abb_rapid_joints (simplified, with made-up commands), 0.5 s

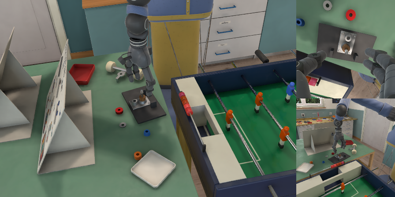R joints 116 31 -121 105 -70 18 -52, 753 -173 869, -4 -2 -100, -84 -53 4, 90, tips 0 -57 176, 15 55 178, -15 55 178. Torso joints 563. Base. Camera 1699 -80 1576, -77 -6 -64, -2 100 -6
MoveAbsJ [116.0,31.1,-121.3,104.8,-69.8,18.2,-52.0], v10, fine, tool0;
g_MoveTo 89.6;
Set_thumb [0.0,-57.0,176.4];
Set_index [15.2,55.0,178.3];
Set_middle [-15.2,55.2,178.1];
Set_torso [563.0];
Set_base [0.0,0.0,0.0];

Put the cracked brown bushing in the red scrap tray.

MoveAbsJ [115.7,31.2,-121.4,104.9,-69.5,17.8,-52.3], v10, fine, tool0;
g_MoveTo 70.2;
Set_thumb [0.0,-45.0,176.4];
Set_index [15.2,43.0,178.3];
Set_middle [-15.2,43.2,178.1];
Set_base [0.2,0.3,0.0];
